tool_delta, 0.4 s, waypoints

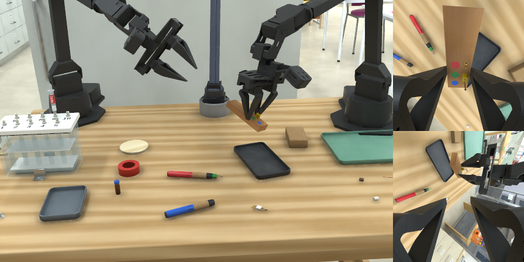R -30 287 971, 73 61 -30, 63 -78 -4, 37. L 126 394 957, -20 98 -5, 67 17 72, 33. Camera 530, -1 41 91, 100 3 0

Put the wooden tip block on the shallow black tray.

R501500483 L471524540487472553490
